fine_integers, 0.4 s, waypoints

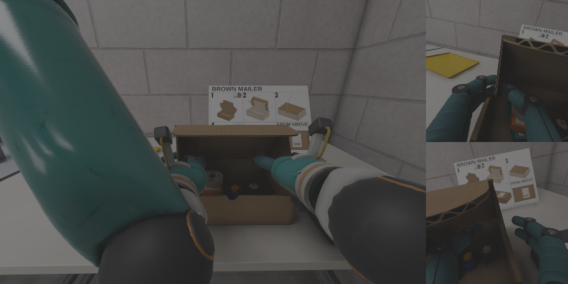R 503 -151 121, 96 -11 -25, -14 -98 -12, 52, tips 0 -33 145, 12 33 146, -12 39 145. L 504 60 120, 98 12 -17, 14 -98 11, 0, tips 0 7 145, 12 -6 146, -12 -8 147. Base. Camera 201 -2 274, 94 -2 -35, -2 -100 0
50268,-15067,12124,-24578,2875,-19208,5212,0,-3334,14490,1151,3322,14603,-1152,3855,14498,50402,6045,11977,-23833,-2831,-20186,0,0,655,14468,1151,-636,14573,-1151,-757,14651,0,0,0

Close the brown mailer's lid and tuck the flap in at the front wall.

50138,-15089,12177,-24581,2885,-19210,5055,0,-3425,14471,1152,3399,14612,-1152,3322,14641,50482,6037,11913,-23830,-2847,-20195,0,0,-2067,12758,1151,1501,13368,-1152,1876,13198,18,19,-1
